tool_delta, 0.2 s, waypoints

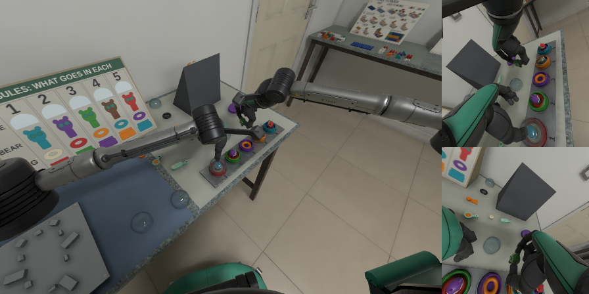R 92 399 462, 0 100 0, -41 0 91, 10, tips 17 29 106, 18 63 108, 7 44 65, -10 41 58, -21 41 53. L 7 416 348, -1 100 0, -11 0 -99, 56, tips 15 -11 125, 24 -82 126, 6 -82 125, -10 -40 65, -22 -39 59. Base. Head -14 42. Camera 488, 2 76 65, 100 -3 0

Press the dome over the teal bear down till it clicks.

R500500500500500500496t499501499i501496498m500500500r500500501l500500500 L500500512500500500499t500500500i500500500m500500500r500500500l500500500 B500500500
